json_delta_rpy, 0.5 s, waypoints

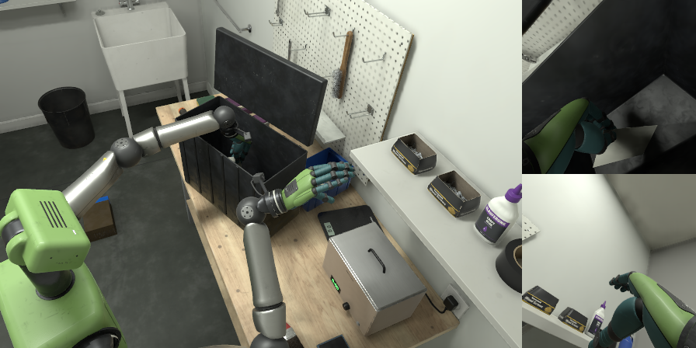R 678 -230 1431, 83 -52 -21, 18 -11 98, 96, tips 15 -13 123, 21 106 124, 4 106 125, -12 107 121, -28 104 102. L 738 266 1104, -28 -2 -96, -95 -11 28, 0, tips 16 -42 123, 21 -52 126, 4 -50 124, -13 -48 121, -28 -49 109. Camera 110 -617 2126, 45 54 -71, 78 -63 2

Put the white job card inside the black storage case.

{"right": {"position": {"x": 0.1, "y": -0.3, "z": -0.1}, "thumb": {"thumb_x": 0.1, "thumb_y": 0.0, "thumb_z": 0.2}, "index": {"index_x": 0.0, "index_y": 0.6, "index_z": -0.8}, "middle": {"middle_x": 0.0, "middle_y": 0.2, "middle_z": 0.1}, "ring": {"ring_x": -0.1, "ring_y": 0.7, "ring_z": -0.2}, "little": {"little_x": 0.3, "little_y": 0.4, "little_z": 0.0}}, "left": {"position": {"x": 1.7, "y": 0.7, "z": -45.8}, "rotation": {"roll": 0.0, "pitch": 0.7, "yaw": 0.0}, "thumb": {"thumb_x": 1.0, "thumb_y": -31.5, "thumb_z": -17.5}, "index": {"index_x": -2.3, "index_y": 27.0, "index_z": -14.1}, "middle": {"middle_x": 0.6, "middle_y": 6.6, "middle_z": -3.6}, "ring": {"ring_x": 1.7, "ring_y": 4.3, "ring_z": -1.7}, "little": {"little_x": 0.3, "little_y": -0.4, "little_z": 0.0}}}
